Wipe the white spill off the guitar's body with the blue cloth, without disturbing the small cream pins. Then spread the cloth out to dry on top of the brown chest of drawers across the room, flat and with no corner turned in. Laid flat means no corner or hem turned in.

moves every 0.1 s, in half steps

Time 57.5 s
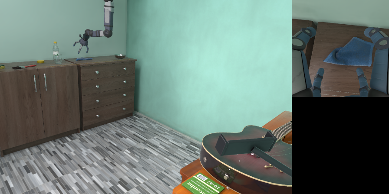C518 R317578904452577542588545518141t500421646i578500646m500578647r421500646e405528849

R539468497500492500500
R539468499500490500500
R540470500500490500500
R539468499500492500500
R530474498500494500500
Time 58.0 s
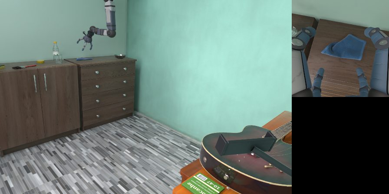C518 R328569903449577538586544525141t500421646i578500646m500578647r421500646e415528843

hold
R502498501
hold
hold
R504518536501504498500
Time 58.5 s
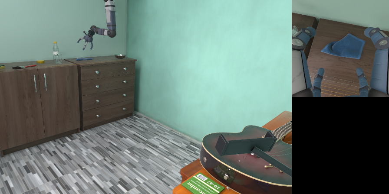C518 R329569904449577538586544526141t500421646i578500646m500578647r421500646e416527842

R509534571503510497500
R509538588503512497500
R510540584503512497500
R510540586503514497500
R510540584504514495500
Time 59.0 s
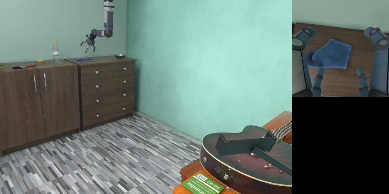C518 R331580928456577546590541517141t500421646i578500646m500578647r421500646e405528849

R511540587506512496500
R512540585506512496500
R511540582504512495500
R508542577503512497500
R507546551503508499500
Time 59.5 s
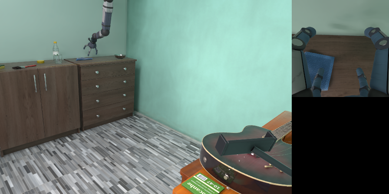C518 R333591950464577553592538508141t500421646i578500646m500578647r421500646e395526863

R503548520501504498500
R501538503
R500524500
R501518498
R500514500
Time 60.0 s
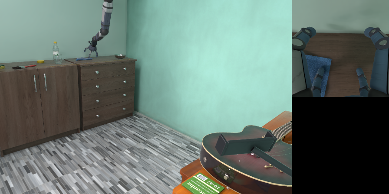C518 R334599951465577553592537508141t500421646i578500646m500578647r422499646e392525868

R501510498
hold
R501508498
Rr498503500
Rr497503500
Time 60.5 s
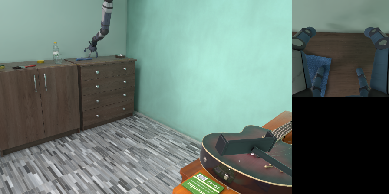C518 R334599951464578552592537507141t500421646i578500646m500578647r423498646e392525868

R507506498r497504500
R513506498504504499500
R518506498r497505500
R522504499503504499500
R533504501503506499500r497507500
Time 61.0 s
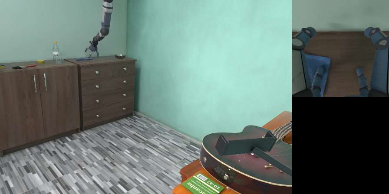C518 R337599952465577554592538505141t500421646i578500646m500578647r422497647e393525867

R543506498503508497500r497508500
R548506496501508496500
R551506493501508498500r497509499
R551506488501508498500
R549506481501508496500r496509498
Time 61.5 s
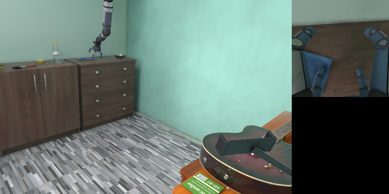C518 R349599951470577556592538497141t500422646i578500646m500578647r424499647e398527862

R546506478503508497500
R545506474503506499500
R541506468501506498500r494507498
R538506465r493506498
R533506461501502496500
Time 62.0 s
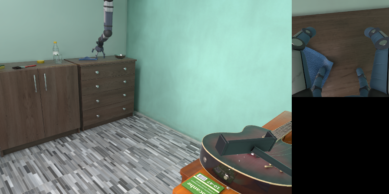C518 R360599945473577558592538492141t500421646i578500646m500578647r424502647e404528853

R532506458501502496500
R525508454r492504498
R523508453r491504498
R520506450r490504497
R515506452501498498500
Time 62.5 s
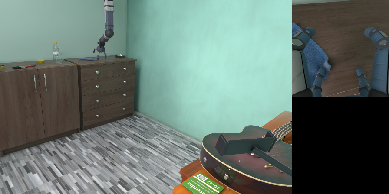C518 R365599934474577559592538492141t500421646i578500646m500578647r424501648e409528842

R510502467r489504497
R505494485r489503496
R502472494
R498450495
R488440485499496502500r503498501
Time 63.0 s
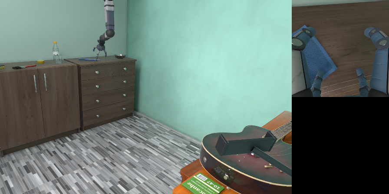C518 R366591930474577559592537492141t500421646i578500646m500578647r414504644e412527837

R480442472497492503500r507496502
R473444463496490505500
R467448456498490506500r504498502
R464450453498490506500
R464448453495490507500
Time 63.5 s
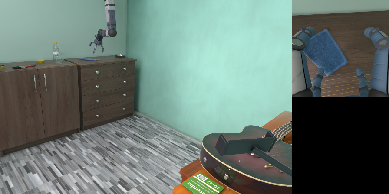C518 R357576919465577554591542500141t500421646i578500646m500578647r421500647e418526832

R466448454495488507500r501500500
R467452456496488505500
R478472471
R493492491499498502500
hold
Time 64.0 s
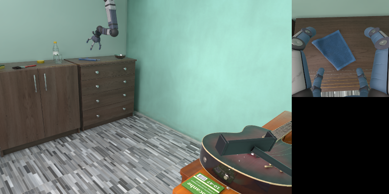C518 R352568911459577549589544504141t500421646i578500646m500578647r422500647e423525831

R500500500
hold
hold
R490522533501500498500
R483544564503502497500
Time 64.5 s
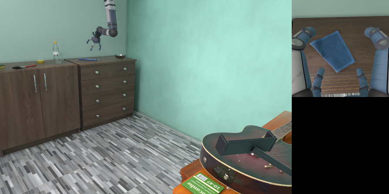C518 R351572916460577550590544504141t500421646i578500646m500578647r422500647e420525832

R481548578504502495500
R484550573505502493500
R482550574504502495500
R482550574504502495500
R483552572504502495500
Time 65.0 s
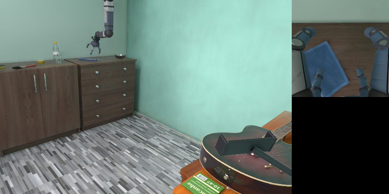C518 R345586937465577553592539504141t500421646i578500646m500578647r422500647e407528847

R485552567504502495500
R492550542
R496548516501500498500
R500538500
R500524500
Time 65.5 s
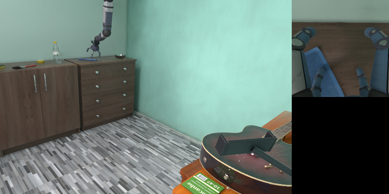C518 R343598944467577555593537504141t500421646i578500646m500578647r422500647e400527857

R500518500
R501514498
R501510498
hold
Rr497502500
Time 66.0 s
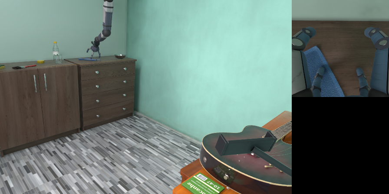C518 R343599944466577554593537504141t500421646i578500646m500578647r424498647e399527858

hold
Rr496503500
R503506503503502499500
R507504509503504499500
R510506512r496504499
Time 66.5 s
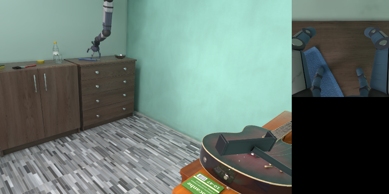C518 R344599945467578553593538503141t500421646i578500646m500578647r420497646e399527859

R512506513504504499500
R520506522504506499500r500506500
R526504533505508498500r502507501
R529504538505510498500r503508502
R530506536503510497500r504508502
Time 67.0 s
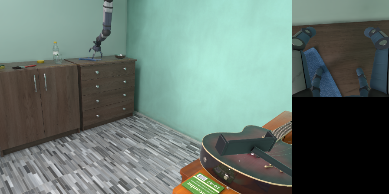C518 R349599953470577556592538497141t500421646i578500646m500578647r418497646e398527862

R531506539503508497500r505509502
R531506539505508498500r506510501
R530506536505508498500
R530506536503508497500r505509501
R529504538503510497500
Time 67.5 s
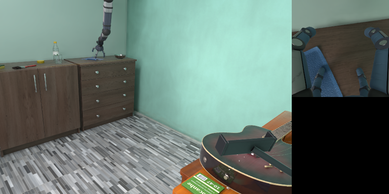C518 R356599963474578558592538490141t500421646i578500646m500578647r423501647e397525869

R530504536503510497500r502507501
R530506536503508497500
R531506537503508497500r500505500
R531506537503508497500
R530506536503508497500r500504500
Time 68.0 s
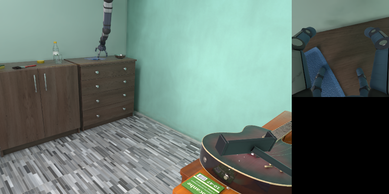C518 R363599973479578559591538483141t500421646i578500646m500578647r423502647e396522878

R530506536503508497500r499504500
R530506536505510498500
R530504536505510498500
R530506536503508497500r500504501
R530506536503508497500r501504501
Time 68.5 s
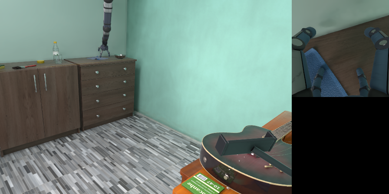C518 R370599984483577561589538476141t500422646i578500646m500578647r420500646e395518888

R528504534503508497500
R519500519
R510492508r503505501
R503472499503502497500
R498450493r501500500
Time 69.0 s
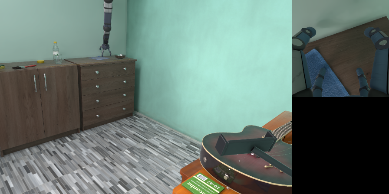C518 R373595987486577562589537474141t500421646i578500646m500578647r422504647e396516891

R496444475500500500500r500497499
R495450456499498502500r499496499
R491458437501498504500
R490466428501498504500
R491468425499498504500
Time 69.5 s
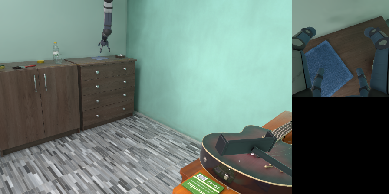C518 R372582972483577562588540475141t500421646i578500646m500578647r422500646e399525872

R490468426499498504500
R488468426499498504500
R490470426498498506500
R490468426498498506500
R490468426499498504500
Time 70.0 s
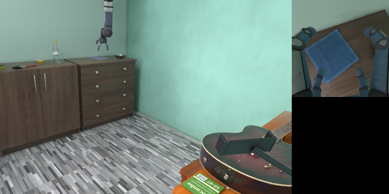C518 R369573952479577560587543475141t500421646i578500646m500578647r422500646e404528853

R490468428499498504500
R490470433499498504500
R494482457499498504500
hold
hold
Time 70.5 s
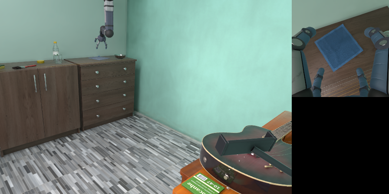C518 R368568940476577560586545476141t500421646i578500646m500578647r422500646e409528842

hold
hold
hold
hold
hold
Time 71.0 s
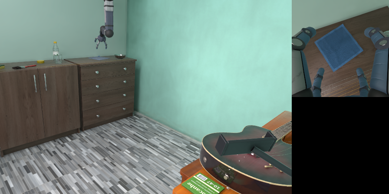C518 R368568940476577559586545476141t500421646i578500646m500578647r422500646e408528842

hold
hold
hold
hold
hold
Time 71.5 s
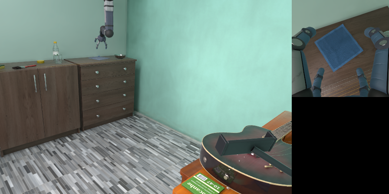C518 R368568940476577559586545476141t500421646i578500646m500578647r422500646e408528842

hold
hold
hold
hold
hold
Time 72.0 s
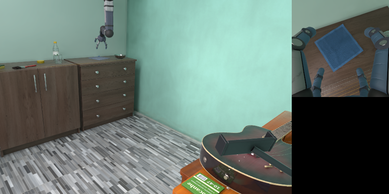C518 R368568940476577559586545476141t500421646i578500646m500578647r422500646e408528842

hold
hold
hold
hold
hold
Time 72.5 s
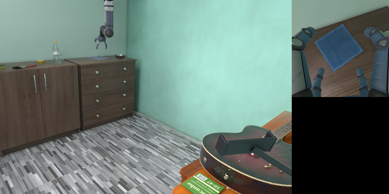C518 R368568940476577559586545476141t500421646i578500646m500578647r422500646e408528842

done
